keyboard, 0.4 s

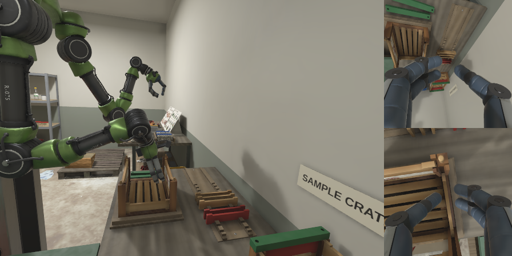R -107 322 671, 34 94 1, 19 -5 -98, 18, tips 0 -18 146, 12 17 146, -12 17 146. L -198 19 1175, 41 85 -33, 86 -24 45, 18, tips 0 18 145, 12 -17 146, -12 -17 146. Base. Camera 490, 1 18 98, 100 -6 0

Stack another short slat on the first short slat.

R> d83 r1 w19 i1 l2
